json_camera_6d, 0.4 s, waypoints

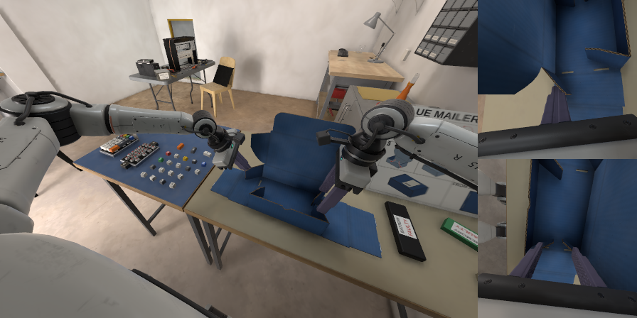R 248 114 465, -7 72 69, 43 -60 67, 67. L 38 42 606, 52 53 67, -26 85 -46, 0. Base. Camera 474, 0 -74 -67
{"right": {"position": [0.248, 0.114, 0.465], "rotation": [-0.900, -0.344, 0.267, 0.429, -0.603, 0.673], "gripper": 0.067}, "left": {"position": [0.038, 0.042, 0.606], "rotation": [0.814, -0.064, -0.577, -0.263, 0.846, -0.464], "gripper": 0.000}, "base": [0.000, 0.000, 0.000]}

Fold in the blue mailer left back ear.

{"right": {"position": [0.249, 0.130, 0.477], "rotation": [-0.899, -0.341, 0.274, 0.433, -0.600, 0.673], "gripper": 0.068}, "left": {"position": [0.076, 0.075, 0.572], "rotation": [0.814, -0.068, -0.577, -0.223, 0.881, -0.418], "gripper": 0.000}, "base": [0.000, 0.000, 0.000]}
